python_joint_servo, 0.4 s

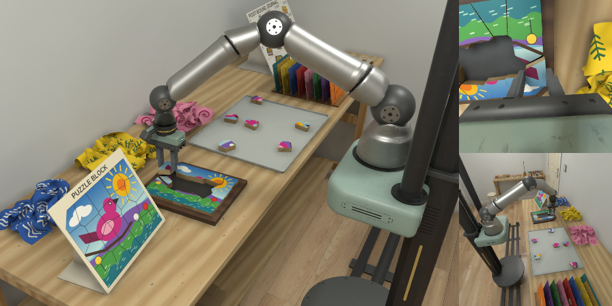R joints -7 59 31 76 -32 54 -49, 615 260 854, 0 0 -100, 100 5 0, 36. Torso joints 541. Base. Camera -132 1209 1651, 41 -74 -53, -87 -49 1
arm.servo_j([-0.114, 1.025, 0.537, 1.319, -0.567, 0.948, -0.855])
arm.gripper.move(0.036)
torso.move(0.541)
base.move(0.000, 0.000, 0.000)

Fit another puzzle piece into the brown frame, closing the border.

arm.servo_j([-0.115, 1.030, 0.534, 1.320, -0.568, 0.940, -0.851])
arm.gripper.move(0.033)
